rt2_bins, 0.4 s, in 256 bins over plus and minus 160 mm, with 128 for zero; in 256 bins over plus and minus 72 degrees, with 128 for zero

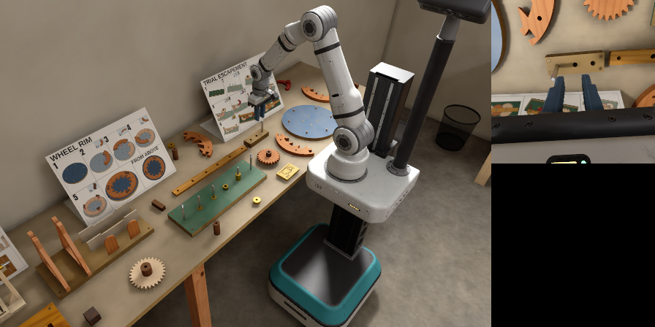R 31 -463 116, 1 1 -100, 100 0 1, 24. Base. Camera 1116 444 1113, -55 -50 -67, -67 74 0

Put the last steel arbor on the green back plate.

0 104 121 118 128 128 128 200 128 128 128
